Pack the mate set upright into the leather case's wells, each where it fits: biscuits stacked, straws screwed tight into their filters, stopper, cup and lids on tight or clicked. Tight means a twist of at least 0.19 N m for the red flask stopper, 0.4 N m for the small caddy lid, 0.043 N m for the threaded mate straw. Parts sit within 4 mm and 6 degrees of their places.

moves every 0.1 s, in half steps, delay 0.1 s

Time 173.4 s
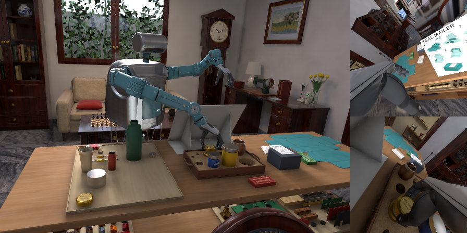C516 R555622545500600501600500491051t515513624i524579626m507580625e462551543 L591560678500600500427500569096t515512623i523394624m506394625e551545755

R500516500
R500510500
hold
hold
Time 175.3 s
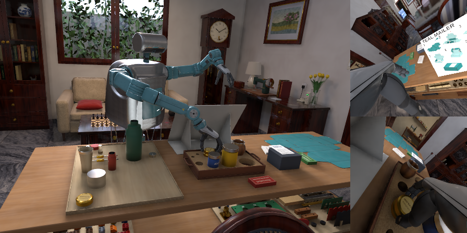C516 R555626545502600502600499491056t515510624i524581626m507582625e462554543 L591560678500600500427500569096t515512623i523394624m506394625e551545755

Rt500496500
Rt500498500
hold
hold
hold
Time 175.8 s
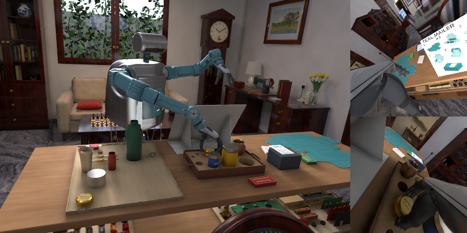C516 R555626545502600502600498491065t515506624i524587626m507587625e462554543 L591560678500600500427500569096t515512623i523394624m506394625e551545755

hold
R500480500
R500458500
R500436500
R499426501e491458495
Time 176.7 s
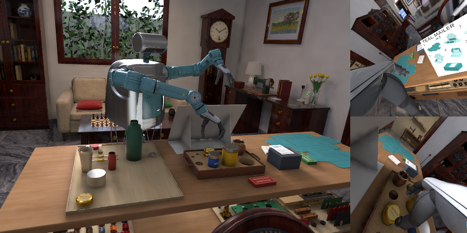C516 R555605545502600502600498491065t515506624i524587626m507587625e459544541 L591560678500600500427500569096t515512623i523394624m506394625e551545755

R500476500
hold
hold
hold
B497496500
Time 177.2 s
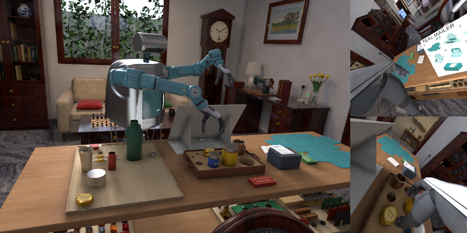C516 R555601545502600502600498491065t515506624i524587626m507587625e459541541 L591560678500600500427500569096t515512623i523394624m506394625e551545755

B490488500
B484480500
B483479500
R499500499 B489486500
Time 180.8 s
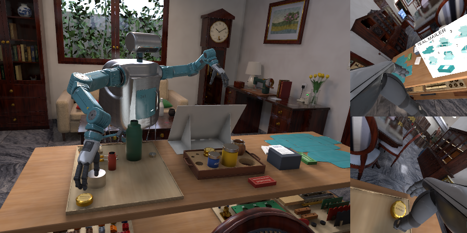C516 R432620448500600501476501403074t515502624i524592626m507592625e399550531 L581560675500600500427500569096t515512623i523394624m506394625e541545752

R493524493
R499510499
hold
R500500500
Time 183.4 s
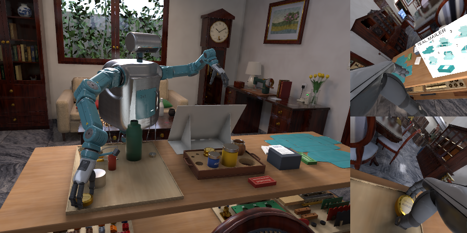C516 R430636446500600500475500403064t515508624i524587626m507586625e407557530 L581560675500600500427500569096t515512623i523394624m506394625e541545752

Ri500496500m500495500
Rt500504500i500496500m500495500
Rt500499500i500495500m499500500
Ri500495500m500501500
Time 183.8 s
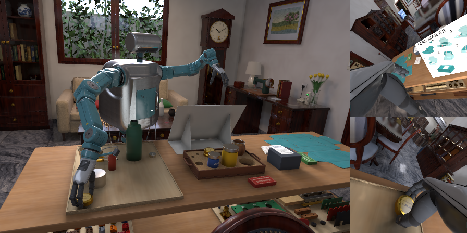C516 R430636446500600500475500403055t515511625i524582626m507581626e407557530 L581560675500600500427500569096t515512623i523394624m506394625e541545752

Ri500495500
Rt500504500i500500499m500497500
Rt500509499i500499499m500495499
Rt501513499i500497500m500494499
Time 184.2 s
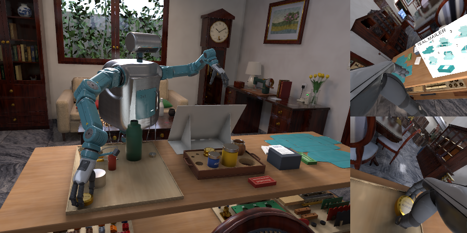C516 R430636446500600500475500403055t515510625i524579625m506581626e407557530 L581560675500600500427500569096t515512623i523394624m506394625e541545752

hold
Rt500511499i499494500m500493499
Ri499493499
hold
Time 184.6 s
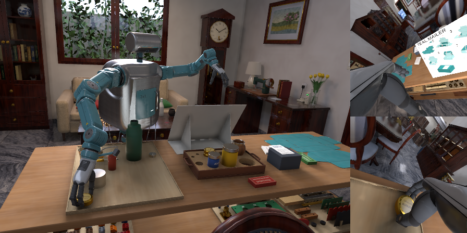C516 R430636446500600500475500403052t515513624i524579626m507580625e407557530 L581560675500600500427500569096t515512623i523394624m506394625e541545752

hold
R506478503
R514454511500498500500
R540442530500490500500
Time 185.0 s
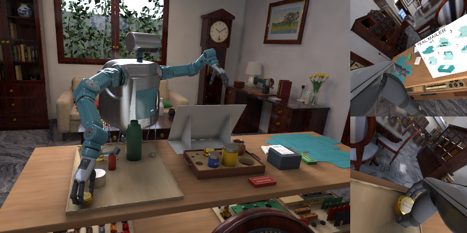C516 R431633446500600500475500403051t515512624i524578625m507580625e406556530 L581560675500600500427500569096t515512623i523394624m506394625e541545752

R567444552500482500500
R585450567501470499500
R594458572501462499500
R597466575501458501500e490484502
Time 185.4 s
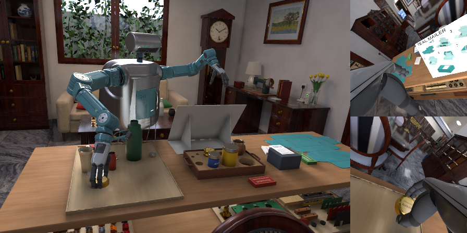C516 R444622458500600500491500400051t515512624i524578625m507580625e398550531 L581560675500600500427500569096t515512623i523394624m506394625e541545752

R598470576501458501500e499482501
R598474576501456499500e507486498
R598478576501458499500
R598478576501458499500
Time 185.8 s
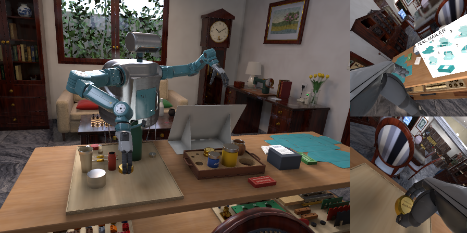C516 R465616473500600499521500402051t515512624i524578625m507580625e397547532 L581560675500600500427500569096t515512623i523394624m506394625e541545752

R599482579501458501500
R600482578500458500500t502511499i500496500
R598484576501458499500e548486493
R598484576501458499500e551480496
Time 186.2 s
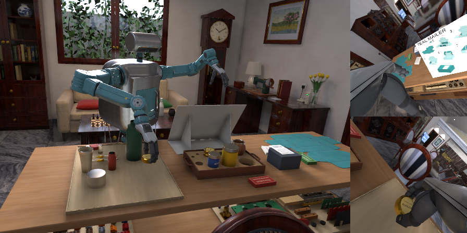C516 R485612490500600499549500413051t516513624i524578625m507580625e403545530 L581560675500600500427500569096t515512623i523394624m506394625e541545752

R598486576500458500500e561482497
R600488578500458500500e564484500
R597490578503458500500
R600490578501458499500
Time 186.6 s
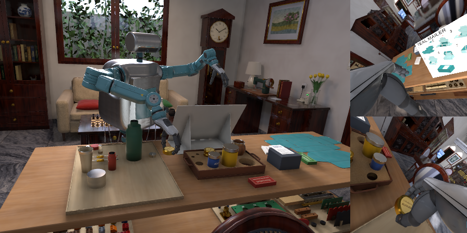C516 R506609506500600499573500432051t516513624i524579626m507580625e416542530 L581560675500600500427500569096t515512623i523394624m506394625e541545752

R600492578501458499500
R600496578500458500500
R598498576500458500500t499511499i499495499e585498520
R597502575500460500500e586502526
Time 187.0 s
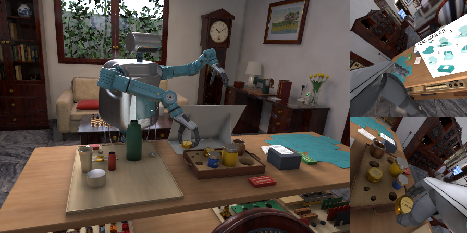C516 R526608522499600500590501457051t516513624i524579626m507580625e432541532 L581560675500600500427500569096t515512623i523394624m506394625e541545752

R594502572500460497500e580512529
R584506565501466499500e575518532
R572512557500472500500e567520533
R561518549499480499500
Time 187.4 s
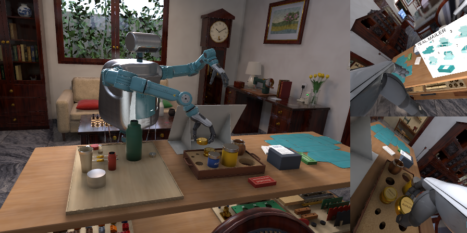C516 R545609537499600500598501482051t515513624i524578625m507580625e449543538 L581560675500600500427500569096t515512623i523394624m506394625e541545752

R552522541500486497500
R536528526
R522532515500498500500
R509524505
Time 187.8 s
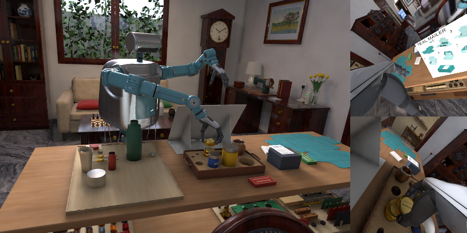C516 R554614544500600500600500491051t515513624i524578625m507580625e460548544 L581560675500600500427500569096t515512623i523394624m506394625e541545752

hold
hold
hold
hold
R499508504500500497500
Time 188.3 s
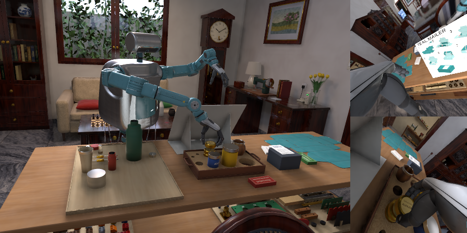C516 R555616545500600500600500491051t515513624i524578625m507580625e461550545 L581560675500600500427500569096t515512623i523394624m506394625e541545752

R499516507501500496500
R499518504501500496500
R500512500
R500510500
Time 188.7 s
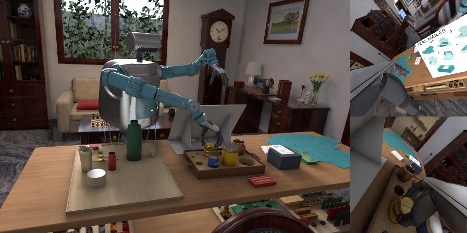C516 R555619546502600500600498491051t515513624i524578625m507580625e460551545 L581560675500600500427500569096t515512623i523394624m506394625e541545752

R500510500
hold
R500502500
hold
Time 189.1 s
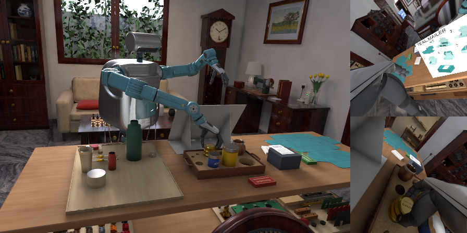C516 R555621545502600501600498491051t515513624i524578625m507580625e461553545 L581560675500600500427500569096t515512623i523394624m506394625e541545752

hold
Rt501506500i500498500m500497500
Rt501500500i500499500m500499500
Rt500499500i500501500m500501500
Rt500499500i500502500m500502500
Rt500499500i500503500m500502500
Rt500498500i500503500m500503500
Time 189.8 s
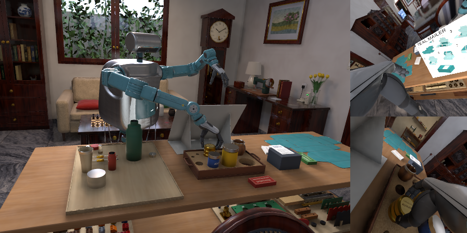C516 R555621546502600500600498491055t516510624i524580625m507581626e461553545 L581560675500600500427500569096t515512623i523394624m506394625e541545752

Rt500494500i500506500m500506500
Rt500496500
Ri500504500
hold
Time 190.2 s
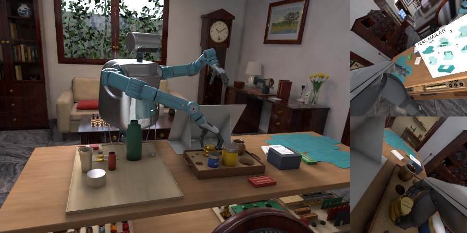C516 R555621546502600500600498491065t515506624i524586625m507587626e461553545 L581560675500600500427500569096t515512623i523394624m506394625e541545752

hold
hold
R500476500
R494448497e488464492
R473420494500504500500
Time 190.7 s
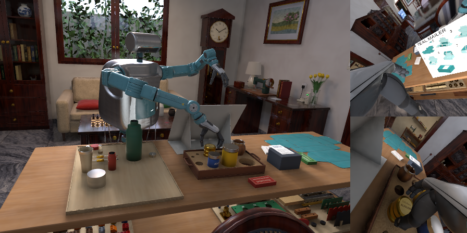C516 R555618545502600501600498491067t515506624i524587625m507588626e460552544 L581560675500600500427500569096t515512623i523394624m506394625e541545752

R447408486499508501500
R424408478499510501500
R410414476501512501500
R402420473501514501500e401452468
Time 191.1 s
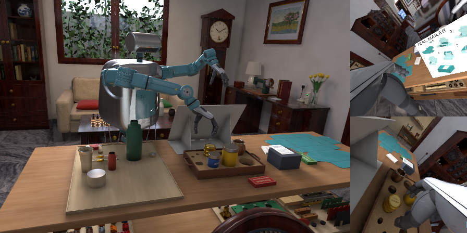C516 R543599542502600499599497485067t516506624i524587625m507588626e450540538 L581560675500600500427500569096t515512623i523394624m506394625e541545752

R397426472500514503500e397456478
R394432472500514503500
R392436469502514504500
R389438469503514503500
